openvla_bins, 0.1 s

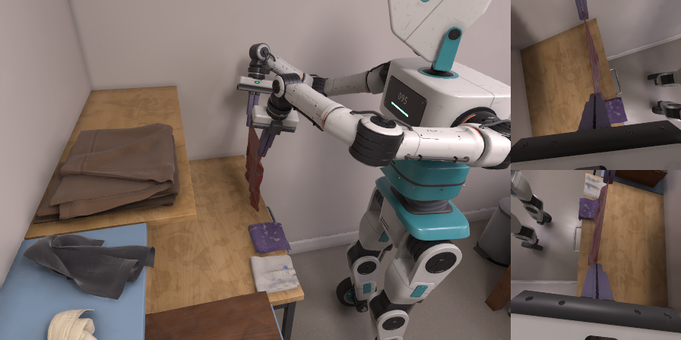R -19 -175 1239, -14 97 19, -97 -9 -25, 2. L 21 -58 1040, -24 62 75, 97 8 24, 2. Base. Camera 1575, 3 -83 -55

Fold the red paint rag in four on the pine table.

128 128 128 128 128 128 0 128 128 128 128 128 128 6 128 128 128
